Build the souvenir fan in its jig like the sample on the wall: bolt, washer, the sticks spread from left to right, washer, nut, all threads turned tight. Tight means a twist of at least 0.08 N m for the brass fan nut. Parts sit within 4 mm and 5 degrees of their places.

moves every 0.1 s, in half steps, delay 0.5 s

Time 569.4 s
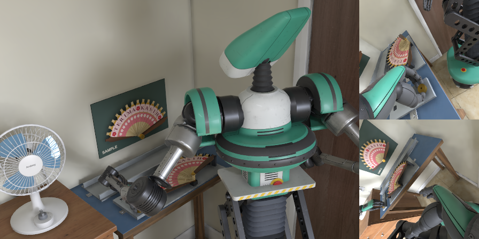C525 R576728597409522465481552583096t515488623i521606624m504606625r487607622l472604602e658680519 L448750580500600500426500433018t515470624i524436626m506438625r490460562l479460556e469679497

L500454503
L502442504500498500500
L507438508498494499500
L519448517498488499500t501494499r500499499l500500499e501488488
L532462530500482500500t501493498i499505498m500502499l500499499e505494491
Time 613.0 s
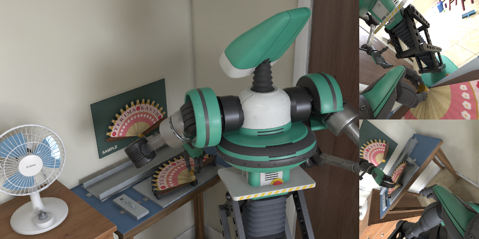C525 R576728597409522465481552583096t515488623i521606624m504606625r487607622l472604602e658680519 L505737624499600501431499573016t520470624i524437626m506441625r490457556l478458551e458682570

Lt496493498i499505499m500501499
Lt501500500i500500501m500499500
Lt500501500i500499500
Lt500502500i500499499m500498500
Lt499502500i500498499m500498500
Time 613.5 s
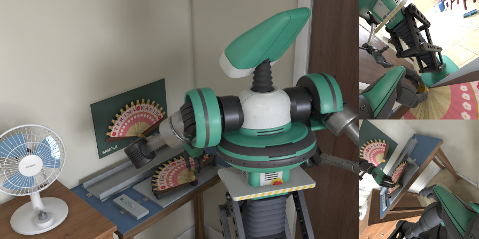C525 R576728597409522465481552583096t515488623i521606624m504606625r487607622l472604602e658680519 L505737624499600501430499572016t519470624i524437625m506441625r490457556l478458551e458682570

Lt499503500i500497500m500497500
Lt498506500i500494500m500488500r500502503l500501501
Lt497505500m500490500r500502506l501502505
Lt497502500r500501505l501502504
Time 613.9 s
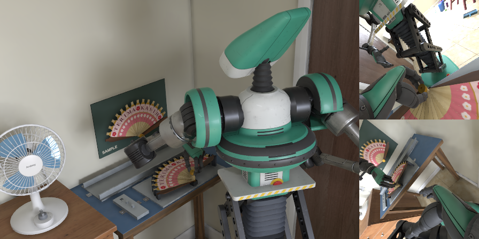C525 R576728597409522465481552583096t515488623i521606624m504606625r487607622l472604602e658680519 L505737624499600501431499572021t520473624i524435625m506439625r490457556l478458551e458682570

Lm501499500r500500503l500500504
L500498500t498499500r500500502l500501504
L500494500t499500500r500500502l501501504
L498484499r500500502
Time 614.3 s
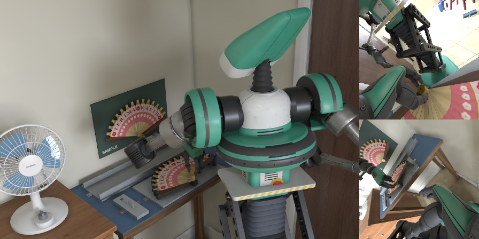C525 R576728597409522465481552583096t515488623i521606624m504606625r487607622l472604602e658680519 L505737624499600501431499572034t517479624i524429625m506429625r490459560l478460554e458682570

L498474496i500499500m500499500r500500502
L491464488t500502500i500497500m500498500r500500502l500500501
L483456477t500501500i499499500m500499500
L471454462t500505500i499495500m500495500
